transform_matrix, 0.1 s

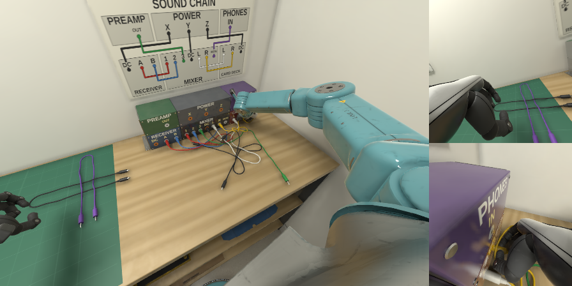R 629 -524 17, 53 4 -84, -20 -96 -17, 0, tips 15 37 106, 18 57 108, 7 45 63. L 525 242 119, 38 -28 -88, -90 -32 -29, 12, tips 17 -28 107, 17 -66 108, 6 -44 74. Base. Head -33 45. Camera 150 -44 510, 59 -39 -71, -55 -84 0
right matrix: 0.821 -0.201 0.534 0.629 -0.262 -0.964 0.040 -0.524 0.507 -0.173 -0.844 0.017; gripper: 0.000; thumb: 0.015 0.037 0.106; index: 0.018 0.057 0.108; middle: 0.007 0.045 0.063
left matrix: 0.198 -0.903 0.382 0.525 -0.905 -0.318 -0.282 0.242 0.376 -0.290 -0.880 0.119; gripper: 0.012; thumb: 0.017 -0.028 0.107; index: 0.017 -0.066 0.108; middle: 0.006 -0.044 0.074
base: 0.000 0.000 0.000
head: -0.577 0.785

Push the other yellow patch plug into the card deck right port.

right matrix: 0.822 -0.201 0.533 0.629 -0.263 -0.964 0.042 -0.524 0.506 -0.174 -0.845 0.017; thumb: 0.020 0.059 0.091; index: 0.023 0.035 0.092; middle: 0.007 0.044 0.066
head: -0.579 0.785
